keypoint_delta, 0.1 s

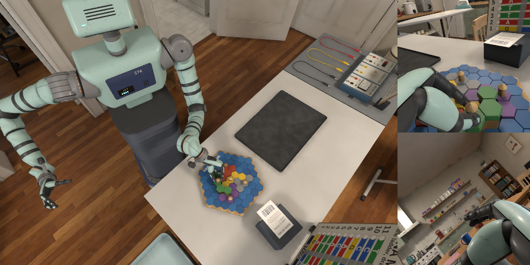R -550 783 221, 98 -13 -12, -15 -22 -96, 81, tips 13 -10 103, 18 89 104, 3 90 105. L 48 865 294, 12 78 -61, -99 2 -17, 4, tips 14 -27 105, 13 -49 106, 5 -37 55. Base. Camera 930, -3 85 52, 100 4 0

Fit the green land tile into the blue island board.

R500500500 L501507500503501501495501499t501492498i501508497m500500501 B500500500
